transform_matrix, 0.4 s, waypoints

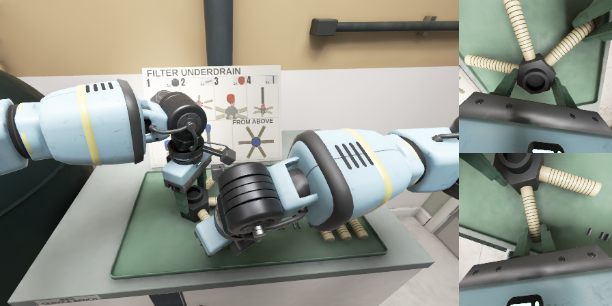R 449 -14 36, 32 17 -93, 49 -87 1, 21. L 551 43 56, 1 1 -100, -87 50 0, 68. Base. Head -6 37. Camera 212 -9 430, 80 -8 -60, -10 -100 0
right matrix: 0.810 0.493 0.316 0.449 0.462 -0.870 0.172 -0.014 0.360 0.007 -0.933 0.036; gripper: 0.021
left matrix: -0.502 -0.865 0.007 0.551 -0.865 0.502 0.007 0.043 -0.010 -0.003 -1.000 0.056; gripper: 0.068
base: 0.000 0.000 0.000
head: -0.099 0.641

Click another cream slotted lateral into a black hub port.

right matrix: 0.808 0.493 0.322 0.463 0.461 -0.870 0.175 -0.007 0.367 0.007 -0.930 0.036; gripper: 0.013
left matrix: -0.508 -0.861 0.006 0.539 -0.861 0.508 0.004 0.036 -0.006 -0.003 -1.000 0.050; gripper: 0.057
